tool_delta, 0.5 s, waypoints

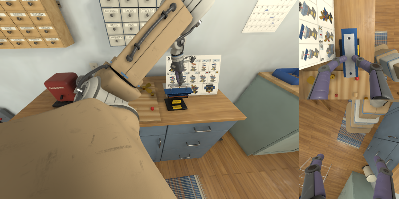R 327 266 -132, 0 100 0, -42 0 91, 126, tips 0 -74 146, 0 74 147. L 181 335 522, 25 97 2, 9 -1 -100, 11, tips 0 15 145, 0 -13 146. Base. Head 65 42. Camera 521, 0 67 74, 100 0 0

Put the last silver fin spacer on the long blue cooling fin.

R500500500500500500500i500500500 L498499506500500500489t500486494i500521490 B500500500
